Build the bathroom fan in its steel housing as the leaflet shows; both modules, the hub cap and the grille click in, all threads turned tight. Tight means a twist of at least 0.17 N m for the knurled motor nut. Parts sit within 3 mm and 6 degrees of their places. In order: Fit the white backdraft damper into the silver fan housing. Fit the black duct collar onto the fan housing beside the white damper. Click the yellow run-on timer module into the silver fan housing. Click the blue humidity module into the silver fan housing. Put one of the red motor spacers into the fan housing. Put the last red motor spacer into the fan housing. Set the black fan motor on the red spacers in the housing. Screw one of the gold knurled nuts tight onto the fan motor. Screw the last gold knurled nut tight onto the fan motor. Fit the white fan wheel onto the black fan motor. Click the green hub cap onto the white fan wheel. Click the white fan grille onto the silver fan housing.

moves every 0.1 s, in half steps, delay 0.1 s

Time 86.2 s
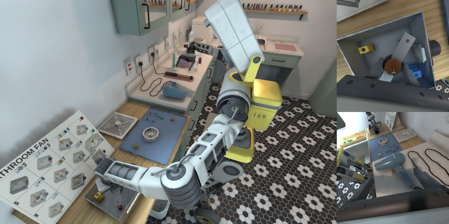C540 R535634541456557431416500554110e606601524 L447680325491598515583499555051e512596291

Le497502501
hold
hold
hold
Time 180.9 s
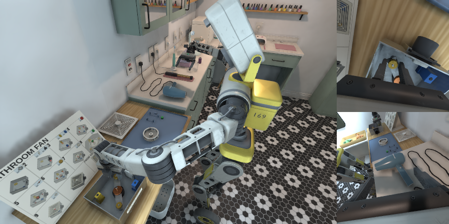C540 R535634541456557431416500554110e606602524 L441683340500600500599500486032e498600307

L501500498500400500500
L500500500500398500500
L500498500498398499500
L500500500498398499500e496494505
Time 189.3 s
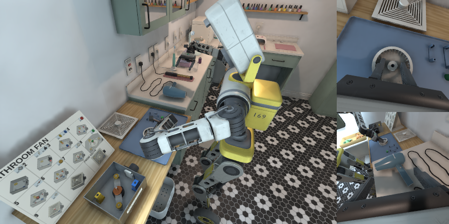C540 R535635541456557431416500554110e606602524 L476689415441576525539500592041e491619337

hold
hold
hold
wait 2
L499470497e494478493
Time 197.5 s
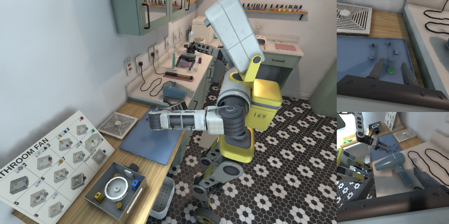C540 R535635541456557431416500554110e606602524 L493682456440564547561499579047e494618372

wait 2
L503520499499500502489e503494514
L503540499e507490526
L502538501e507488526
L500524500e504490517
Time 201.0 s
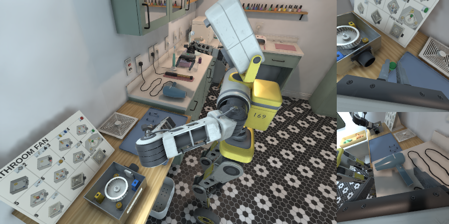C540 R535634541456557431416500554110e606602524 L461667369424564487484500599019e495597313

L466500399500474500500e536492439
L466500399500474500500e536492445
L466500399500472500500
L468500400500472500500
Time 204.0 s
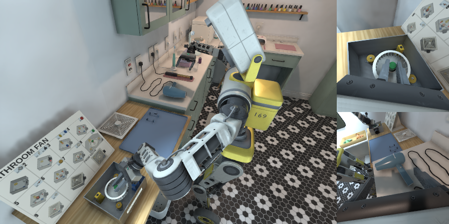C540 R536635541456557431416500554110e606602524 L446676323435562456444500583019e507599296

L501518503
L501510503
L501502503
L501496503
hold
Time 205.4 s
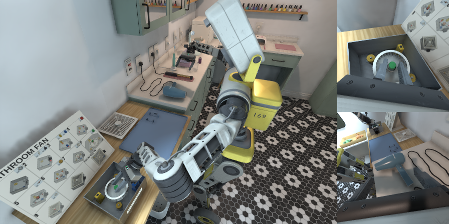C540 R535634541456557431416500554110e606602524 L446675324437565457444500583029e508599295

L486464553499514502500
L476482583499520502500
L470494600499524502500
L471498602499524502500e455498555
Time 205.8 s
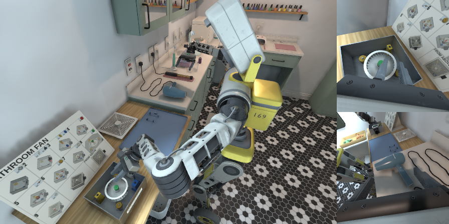C540 R535635541456557431416500554110e606602524 L442668338431563465455500589029e503597300

L473498603499526502500e458498559
L473498603499526502508e462500560
L474500601499526502500e465500562
L474500601499524502511
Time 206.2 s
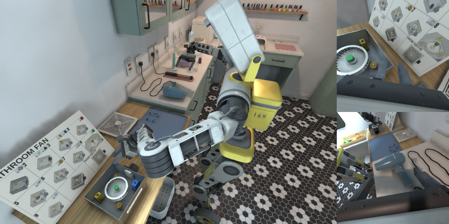C540 R535635541456557431416500554110e606602524 L436668360425562479473500596037e494597314

L473500603499524502500
L475500604501526503507
L476500602501526503500
L474498601501526503508e484504564
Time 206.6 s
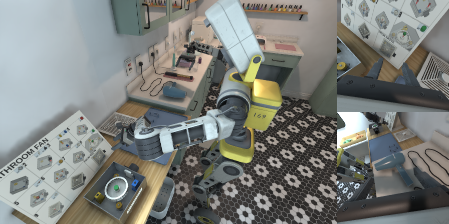C540 R535635541456557431416500554110e606602524 L430668383421561493491500600052e489599328

Re500500500 L476500602501526503500e486500563
L476500602501526503508e489502567
L476500602499526502500e493512562
L476498602501524503500e497514563
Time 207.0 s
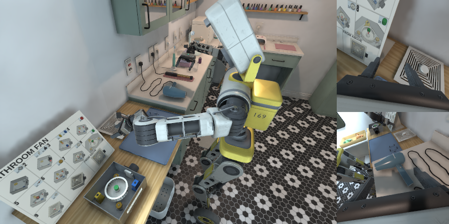C540 R535634541456557431416500554110e606602524 L425668406420560509511500599068e487600343

L476504600501524503500e500512571
L476506600501526503500
L478522595501524503500
L480536585501522503500
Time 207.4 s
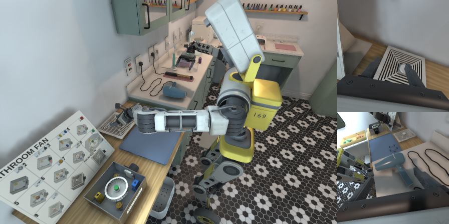C540 R535634541456557431416500554110e606601524 L420669429422558524529500596068e488605359

L488542558500516500500
L495544530500508500500
L496532509
L497520501
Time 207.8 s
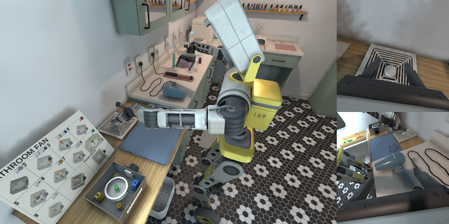C540 R535635541456557431416500554110e606602524 L418678440425558531538500592068e492612368

hold
hold
hold
hold
hold
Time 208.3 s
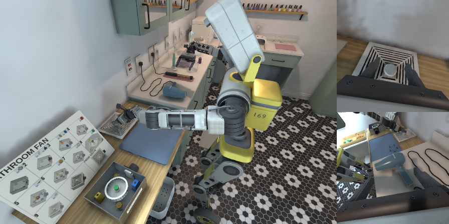C540 R535635541456557431416500554110e606602524 L417680440425558531538500592068e492613369

L498520499500500500488
L496538499
L500536500
L500524500501500503500
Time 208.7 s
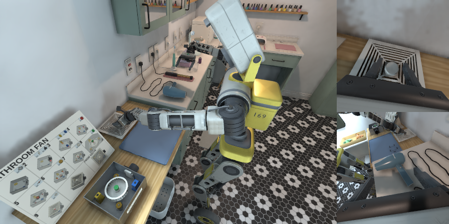C540 R535635541456557431416500554110e606602524 L417685440425558531538500592056e494618371

L500514500
hold
hold
L500500500500500500460
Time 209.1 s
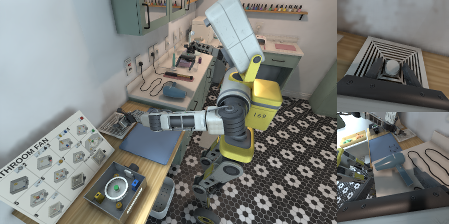C540 R535635541456557431416500554110e606602524 L417687440424557532538500592056e495619372

L500500500500500500460
L500500500500500500461
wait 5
L503470499
L508440497500498500500e474446473
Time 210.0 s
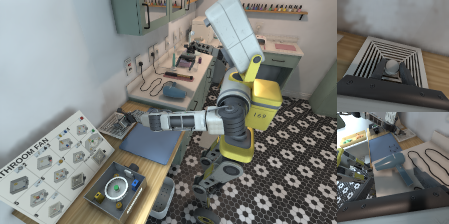C540 R535635541456557431416500554110e606602524 L417687440424557532538500592039e494618370

L521418491500492500500
L543416482498486499500
L565428476500478500500
L581448467501472498500
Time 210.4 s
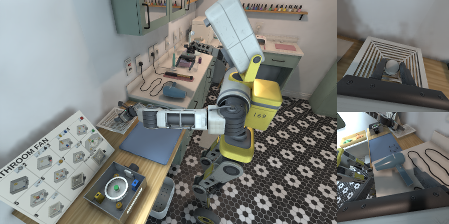C540 R535635541456557431416500554110e606602524 L424670437422557525531500595039e488604362

L592468463500468500500e495474485
L594482457500466500500e498484499
L593492448500466500500e499494497
L588496438500466500500
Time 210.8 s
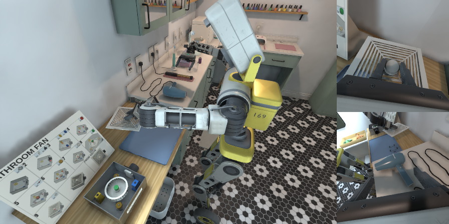C540 R535635541456557431416500554110e606602524 L444664428418557507508500600039e488601359

L575498424500466500500
L559500409500464500500
L538500397500464500500e496488466
L519500389498466499500e496478455
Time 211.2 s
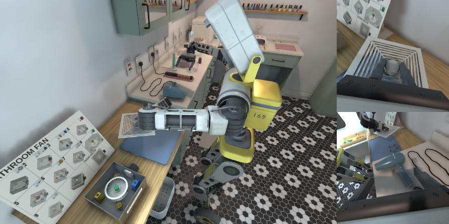C540 R535634541456557431416500554110e606602524 L459664410419558486483499598039e487601353

L504500386498466499500e498484445
L493502386500464500500
L488500388500464500500
L485498389500466500500
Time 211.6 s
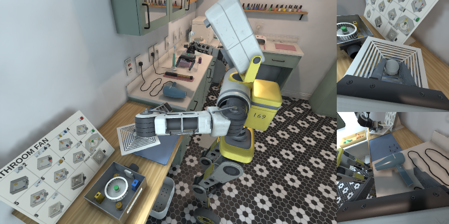C540 R535635541456557431416500554110e606602524 L459664386426558466458499591039e487599339

L482498390499466502500
L480500391498466499500
L480500391498468499500e517490440
L479498393500468500500
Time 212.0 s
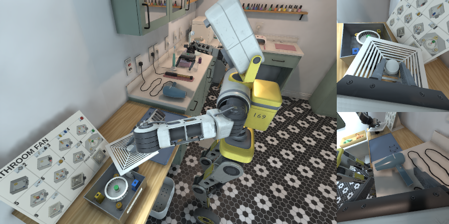C540 R535635541456557431416500554110e606602524 L455664361437558448436500577039e490598324

L478498395500466500500
L478500395500466500500
L478500397499468502500
L480500402500470500500
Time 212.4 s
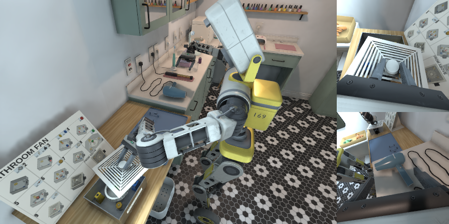C540 R535635541456557431416500554110e606602524 L449664338452558434419500559039e495598312

L485502421500476500500
L491506445500484500500e507494488
L495508474500492500500e500496500
L498510495e499504502
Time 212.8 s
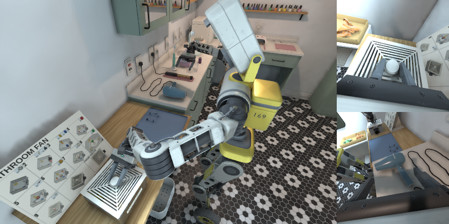C540 R535634541456557431416500554110e606602524 L446665322463558427411500545039e497597308

L500508500
hold
hold
hold
hold
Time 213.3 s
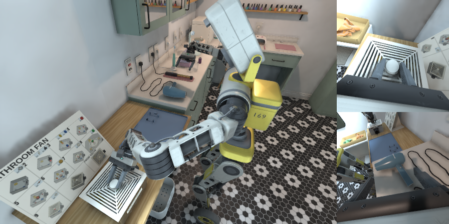C540 R535635541456557431416500554110e606602524 L446666322464558427410500545039e497598308

L499504502497500501500
L501510503497498503500
L501514503497498501500
L500512500
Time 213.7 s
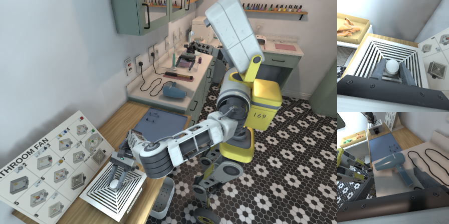C540 R535635541456557431416500554110e606602524 L446668323464556426410500544039e496599310

L500508500
hold
hold
L500508500
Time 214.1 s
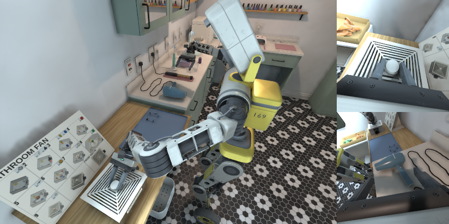C540 R535635541456557431416500554110e606602524 L446669322464556426410500544039e496600310

L500518500
L500526500
L500534500
hold
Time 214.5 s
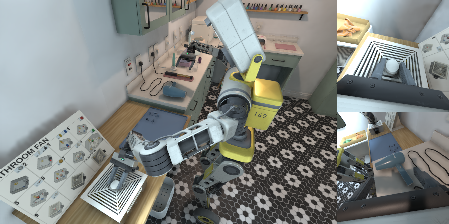C540 R536635541456557431416500554110e606601524 L446670322463554424410499543039e496601312

L500534500
hold
L500532500
L500528500
L500520500
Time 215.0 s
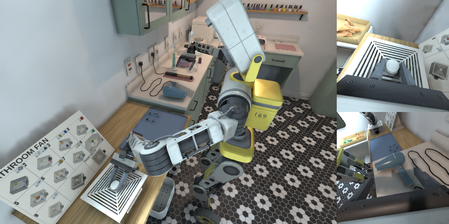C540 R536635541456557431416500554110e606602524 L446670322463553424410499543039e495601312

L500512500
L500504500
L500496500
hold
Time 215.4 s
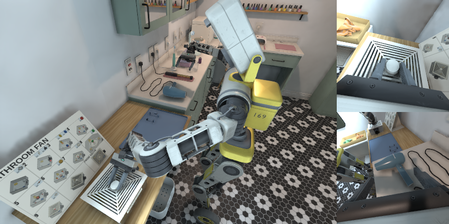C540 R535635541456557431416500554110e606602524 L446670322464556425410499543039e496600310

hold
hold
L499496502498502499510
L500496500498502499509
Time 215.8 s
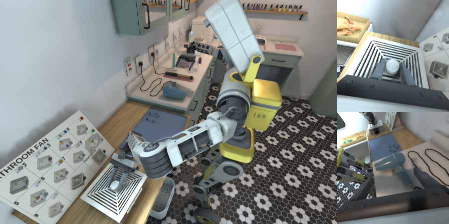C540 R535634541456557431416500554110e606602524 L446670322464557426410499543039e496600310

hold
hold
hold
hold
L501480503
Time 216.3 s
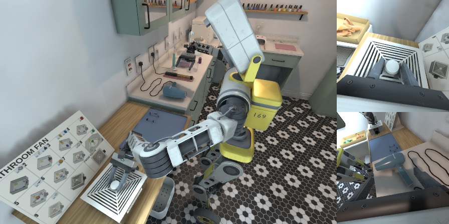C540 R535634541456557431416500554110e606602524 L446669322463556426410500544048e496600310

L503460508
L510450519
L514450531
L518450541
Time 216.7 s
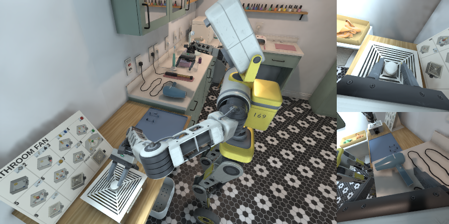C540 R535634541456557431416500554110e606602524 L448661325463556426410500544048e497596309

L522452547e491478518
L522456543e490478520
Re500504500 L518460537e491482518
L513470528e492486516
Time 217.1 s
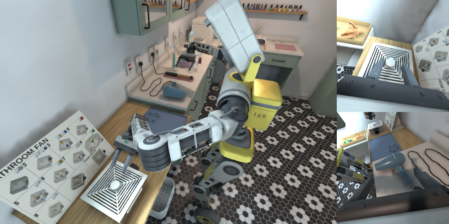C540 R535635541456557431416500554110e606603524 L452651335463556426410500544048e495592313

L508482518e494484510
Re500504500 L505494508e497494507
Le499500502
hold
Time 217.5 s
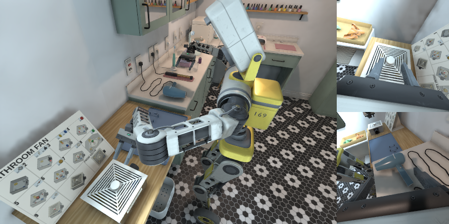C540 R535635541456557431416500554110e606602524 L454647338463556426410500544048e494591315

hold
hold
hold
hold
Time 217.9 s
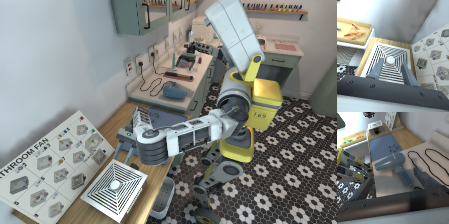C540 R535635541456557431416500554110e606601524 L454647338463556426410500544048e494591315

hold
hold
hold
hold
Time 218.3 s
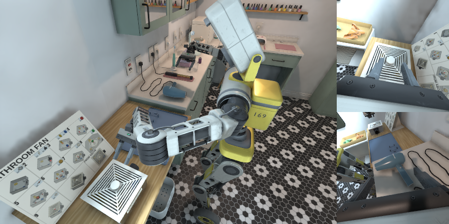C540 R535635541456557431416500554110e606601524 L454647338463556426410500544048e494591315

hold
hold
hold
hold
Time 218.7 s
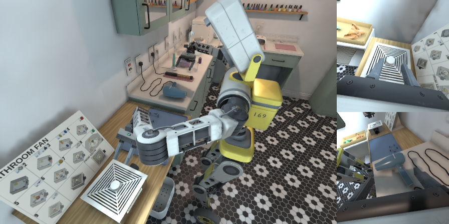C540 R535635541456557431416500554110e606601524 L454647338463556426410500544048e494591315

done
